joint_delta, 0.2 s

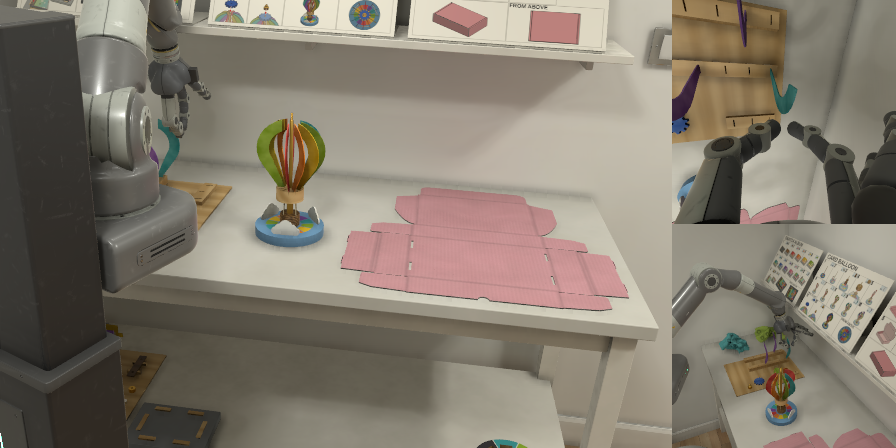R joints -34 42 3 84 -25 47 10, 645 388 166, 27 7 -96, 89 37 27, 8, tips 0 -17 176, 30 124 156, 0 15 178, -30 125 157. Torso joints 779. Base. Camera -609 -752 666, 80 45 -41, 51 -86 5

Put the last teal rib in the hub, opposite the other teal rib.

R498504500497500501502501t500500500i500500500m500500500r500501499 B500500500
